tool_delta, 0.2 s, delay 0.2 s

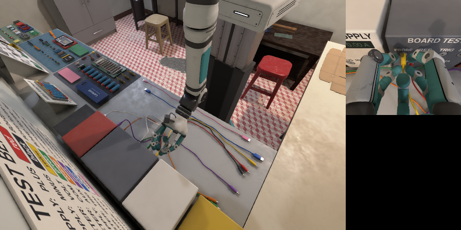R -63 569 262, -53 53 -66, -19 69 70, 25, tips 0 -29 147, 26 -9 146, 7 10 146, 12 -17 93, -11 -4 147. Base. Camera 669, -2 80 60, 100 3 0

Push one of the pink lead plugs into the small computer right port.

R501493473500500500499t500500500i500500500m500500500r500500500l500500500 B500500500
